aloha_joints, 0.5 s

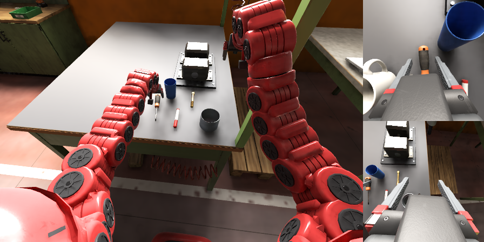R joints 39 32 -32 14 -20 -38 19, 765 -142 358, 65 -13 -75, -12 -99 7, 80. L joints 27 28 -15 2 -9 -21 13, 845 233 55, 49 7 -87, 14 -99 0, 62. Torso joints 626. Camera 162 9 668, 64 7 -77, 11 -99 0
[0.466, 0.496, -0.269, 0.035, -0.158, -0.375, 0.234, 0.77, 0.680, 0.565, -0.567, 0.242, -0.347, -0.659, 0.340, 1.00, 0.626]

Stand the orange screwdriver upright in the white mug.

[0.413, 0.504, -0.232, 0.012, -0.130, -0.351, 0.213, 0.77, 0.679, 0.565, -0.567, 0.242, -0.346, -0.659, 0.340, 1.00, 0.626]
